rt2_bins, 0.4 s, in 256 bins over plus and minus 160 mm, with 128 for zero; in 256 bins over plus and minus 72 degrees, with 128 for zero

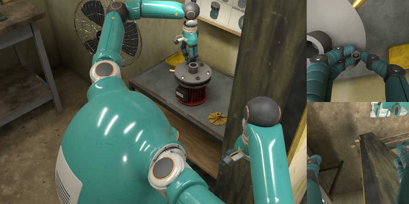R 182 -344 301, 0 0 -100, 0 100 0, 126, tips 0 -75 146, 12 74 147, -12 74 147. L 498 324 179, -1 0 -100, 7 100 0, 7, tips 0 12 145, 12 -13 146, -12 -11 147. Base. Camera -272 -660 1024, 38 64 -66, 85 -53 -3

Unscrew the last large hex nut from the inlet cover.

0 128 128 128 128 128 128 0 128 128 128 128 128 128 128 128 128 126 127 128 128 128 197 234 128 136 131 128 121 130 128 120 130 128 128 128
